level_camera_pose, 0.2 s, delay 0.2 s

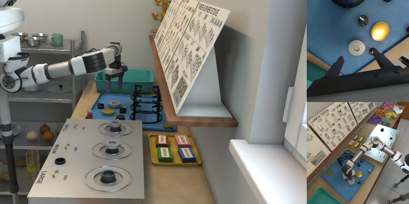R -186 557 1777, 0 100 0, -54 0 -84, 88. Base. Camera 667, 2 33 94, 100 -5 0
R453639694500600500446500416088 B500500500

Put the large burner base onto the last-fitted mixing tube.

R454651696500600501446501416088
